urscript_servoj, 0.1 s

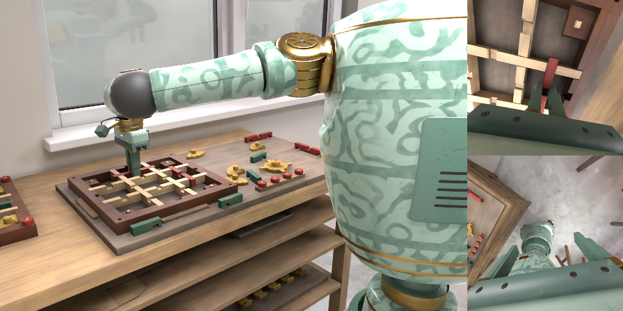R joints 123 46 -77 129 -105 127 -137, 346 -168 303, 0 -1 -100, 0 -100 1, 110. L joints 127 108 -123 92 112 -97 -34, 299 640 43, 0 0 -100, 77 64 0, 13. Torso joints 249. Base. Camera -698 349 438, 94 2 -33, 2 -100 -1
servoj([2.1511, 0.7969, -1.3503, 2.2545, -1.8376, 2.2197, -2.3901]) # right
rq_move(0) # right
servoj([2.2085, 1.8915, -2.1529, 1.6026, 1.9476, -1.6953, -0.5966]) # left
rq_move(224) # left
set_torso([0.249])
set_base([0.000, 0.000, 0.0000])

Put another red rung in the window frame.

servoj([2.1516, 0.7977, -1.3497, 2.2551, -1.8370, 2.2200, -2.3903]) # right
servoj([2.2093, 1.8907, -2.1552, 1.5970, 1.9546, -1.6926, -0.6036]) # left
rq_move(198) # left
set_base([0.000, 0.000, -0.0001])
